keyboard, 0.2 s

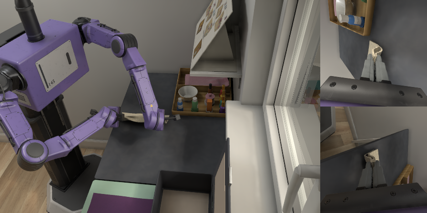R -267 1009 1102, 12 66 74, 10 -75 66, 7. L -62 1010 1069, 11 66 74, -11 75 -66, 7. Base. Camera 1829, -5 66 75, 100 7 0

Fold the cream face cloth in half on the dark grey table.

R> a2 f14 s17 i1 x1 L> a3 f14 s17 i1 x1
